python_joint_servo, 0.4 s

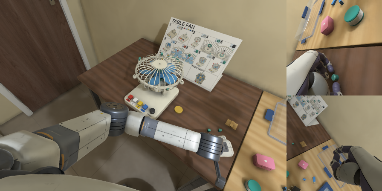R joints 116 111 -63 128 103 -101 19, 280 -451 424, 0 0 -100, 100 0 0, 0, tips 33 78 94, 29 110 121, 5 41 64, -10 38 59, -22 37 54. L joints 50 -2 -91 90 22 -62 26, 402 -211 1, 23 10 -97, -36 93 1, 14, tips 17 -26 107, 17 -68 108, 7 -43 74, -10 -40 66, -21 -39 59. Torso joints 683. Base. Head 17 50. Camera 123 22 629, 61 18 -77, 29 -96 0
right.servo_j([2.032, 1.933, -1.101, 2.228, 1.802, -1.765, 0.332])
right.gripper.move(0.000)
right.move_thumb(0.033, 0.078, 0.094)
right.move_index(0.029, 0.110, 0.121)
right.move_middle(0.005, 0.041, 0.064)
right.move_ring(-0.010, 0.038, 0.059)
right.move_little(-0.022, 0.037, 0.054)
left.servo_j([0.877, -0.035, -1.596, 1.570, 0.380, -1.087, 0.448])
left.gripper.move(0.014)
left.move_thumb(0.017, -0.026, 0.107)
left.move_index(0.017, -0.068, 0.108)
left.move_middle(0.007, -0.043, 0.074)
left.move_ring(-0.010, -0.040, 0.066)
left.move_little(-0.021, -0.039, 0.059)
torso.move(0.683)
base.move(0.000, 0.000, 0.000)
head.move(0.293, 0.881)

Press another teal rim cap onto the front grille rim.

right.servo_j([2.032, 1.931, -1.099, 2.227, 1.803, -1.766, 0.333])
left.servo_j([0.873, -0.034, -1.593, 1.570, 0.374, -1.086, 0.445])
left.gripper.move(0.007)
left.move_thumb(0.017, -0.031, 0.107)
left.move_index(0.017, -0.063, 0.108)
